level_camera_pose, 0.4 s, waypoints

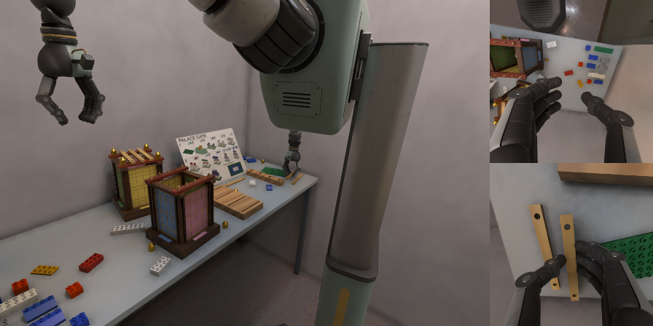R 305 571 1412, 0 100 -1, -85 1 53, 14, tips 0 -17 145, 23 14 147, 0 14 146, -23 14 147. L -378 112 567, 0 100 1, -57 0 -82, 31, tips 0 25 145, 23 -23 147, 0 -23 147, -23 -24 147. Base. Camera 604, 1 34 94, 100 -4 0
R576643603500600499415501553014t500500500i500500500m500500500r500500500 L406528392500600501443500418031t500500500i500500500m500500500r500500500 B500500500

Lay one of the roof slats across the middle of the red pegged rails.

R555624579501600499406501535000t500506498i500497499m500499500r500497499 L406528392500600501443500418030t500501500i500501500m500501500
